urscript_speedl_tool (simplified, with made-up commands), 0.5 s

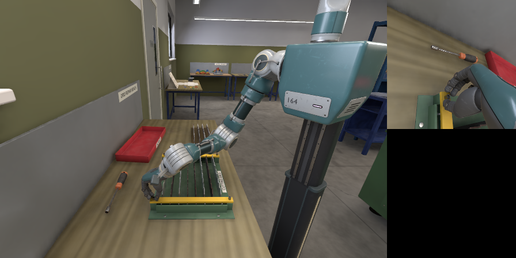R -142 493 527, -1 100 2, -90 -1 44, 12, tips 15 33 125, 24 61 125, 6 60 126, -10 40 66, -21 39 59. Base. Camera 553, 1 38 93, 100 -2 0

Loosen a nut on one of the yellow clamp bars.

speedl(in_tool([0.001, -0.002, 0.001, 0.01, 0.00, -0.07]), a=5)
rq_move(254)
set_thumb([0.000, 0.007, 0.001])
set_index([0.000, -0.014, 0.000])
set_middle([0.000, -0.015, 0.000])
set_ring([0.000, 0.000, 0.000])
set_little([0.000, 0.000, 0.000])
set_base([0.000, 0.000, 0.000])
